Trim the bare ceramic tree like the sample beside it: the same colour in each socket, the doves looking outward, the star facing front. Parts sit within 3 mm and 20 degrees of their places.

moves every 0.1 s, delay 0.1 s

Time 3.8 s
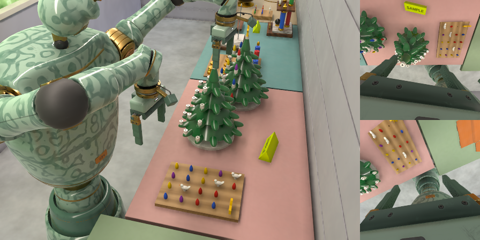C536 R479646444500600500453500412110e446579380 L536625518500600501453500412110e495584576

hold
B499501501
B498505504
L499499501 B496509508
R500499502 L500500502 B494514513
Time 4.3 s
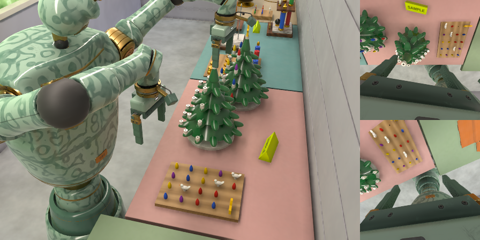C536 R479646447500600501454500411110e447579383 L536625521500600501454501411110e494584579

B492518517
B489522521
B487526524
B486530527
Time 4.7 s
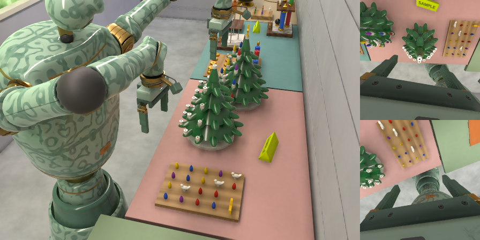C536 R482646463500600501459500409110e453579397 L534625540500600501460501408110e489584595

B485533530
B483536533
B482538535
B481540537
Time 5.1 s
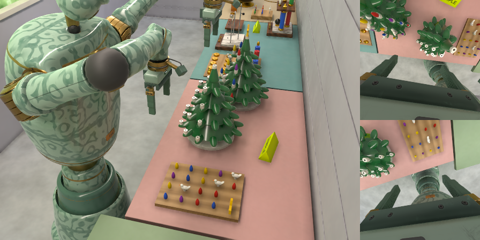C536 R484646489499600500468500405110e462579420 L528625571500600501469500405110e477584621

B480541538
B479542539
R499500500 B479542539
B479542539
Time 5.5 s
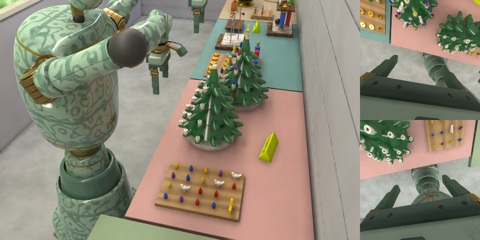C536 R482646519499600500480500402110e469579449 L516625606500600500481500402110e460584650

B480542538
B481540537
B481539536
B482537535
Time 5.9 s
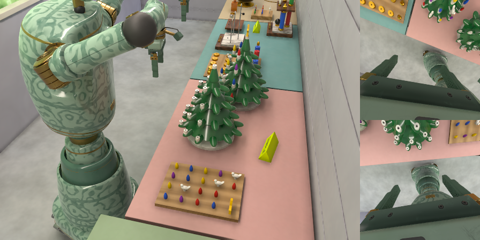C536 R478646549499600500491500400110e473579477 L502626639500600500492500400110e441584676

B484534532
B485531529
B487529526
B488525523
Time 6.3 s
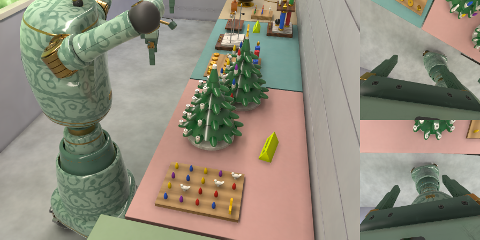C536 R472646571499600500501500400110e473579499 L487625663500600500502500400110e424584694

B490520519
B492516515
B495512511
B497508507
